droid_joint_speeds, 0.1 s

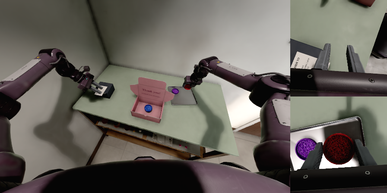R joints 85 42 -104 57 -55 -2 115, 676 -373 78, 34 -5 -94, -14 -99 0, 58. L joints 81 48 -81 56 -83 29 9, 580 288 162, 0 -58 -82, -100 0 0, 30. Torso joints 761. Base. Head -2 52. Camera 133 -2 654, 61 -2 -79, -3 -100 0

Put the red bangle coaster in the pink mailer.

[0.13, 0.57, 0.15, 1.19, -0.24, -0.42, 0.35, 0.51, 0.00, 0.00, 0.00, -0.01, 0.00, 0.00, -0.01, 0.73, 0.000, 0.000, 0.000, 0.00, 0.00, 0.00]
